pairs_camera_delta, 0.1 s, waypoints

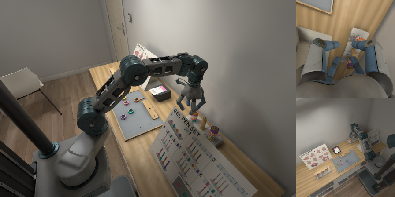R 233 52 824, 6 77 64, 100 -3 -6, 55, tips 0 -37 158, 37 0 158, 0 37 158, -37 0 157. Base. Camera 757, -5 -77 -64

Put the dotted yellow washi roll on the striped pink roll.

position x=-43 y=-19 z=+26 rotation rx=-0.6 ry=-4.9 rz=-3.5 grip=-1 thumb thumb_x=+0 thumb_y=+0 thumb_z=-1 index index_x=-1 index_y=+0 index_z=+0 middle middle_x=+0 middle_y=+0 middle_z=+0 ring ring_x=+0 ring_y=+0 ring_z=+0 | base forward=+0 left=+0 turn_left=+0.0
